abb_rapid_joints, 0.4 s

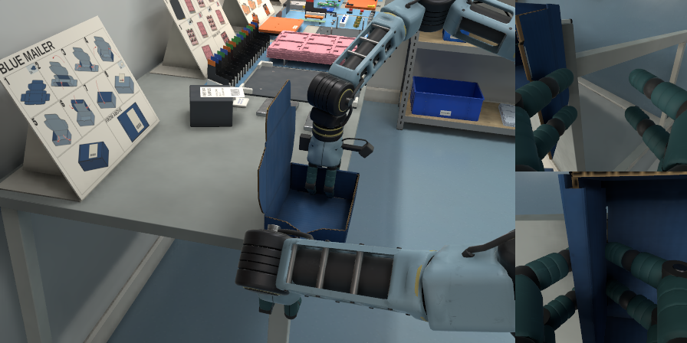R joints 109 21 -128 91 -74 67 153, 487 -123 16, 0 -14 -99, 4 99 -14, 6, tips 19 -12 128, 19 10 128, -19 10 128, -19 -11 128. L joints 87 62 -106 85 -39 61 90, 496 213 38, -2 -74 -67, 1 67 -74, 44, tips 19 30 131, 19 -30 131, -19 -30 131, -19 30 131. Torso joints 616. Base. Camera 400 902 592, 19 -86 -47, -97 -24 4
T_ROB_R: MoveAbsJ [109.5,20.5,-127.9,91.3,-74.1,67.2,153.4], vmax, fine, tool0;
T_ROB_R: g_MoveTo 5.6;
T_ROB_R: Set_thumb [18.9,-12.0,127.9];
T_ROB_R: Set_index [18.6,9.8,127.5];
T_ROB_R: Set_middle [-18.6,10.2,127.6];
T_ROB_R: Set_ring [-18.6,-11.2,127.9];
T_ROB_L: MoveAbsJ [86.7,61.6,-106.2,85.0,-38.5,60.8,90.1], vmax, fine, tool0;
T_ROB_L: g_MoveTo 44.1;
T_ROB_L: Set_thumb [18.8,30.1,130.9];
T_ROB_L: Set_index [18.6,-30.2,131.3];
T_ROB_L: Set_middle [-18.6,-29.6,130.9];
T_ROB_L: Set_ring [-18.6,30.0,131.0];
Set_torso [616.0];
Set_base [0.0,0.0,0.0];

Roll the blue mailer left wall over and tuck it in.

T_ROB_R: MoveAbsJ [109.0,20.2,-128.0,90.8,-74.0,67.2,153.2], vmax, fine, tool0;
T_ROB_R: g_MoveTo 0.4;
T_ROB_R: Set_thumb [18.9,-7.4,125.9];
T_ROB_R: Set_index [18.6,8.8,127.7];
T_ROB_R: Set_middle [-18.6,9.3,128.1];
T_ROB_R: Set_ring [-18.6,-2.9,124.0];
T_ROB_L: MoveAbsJ [79.8,58.0,-100.4,86.9,-27.2,55.9,85.2], vmax, fine, tool0;
T_ROB_L: Set_thumb [18.9,30.2,130.9];
T_ROB_L: Set_index [18.6,-30.2,130.5];
T_ROB_L: Set_middle [-18.6,-29.8,130.9];
T_ROB_L: Set_ring [-18.6,29.7,130.9];
Set_base [-0.1,0.0,0.0];
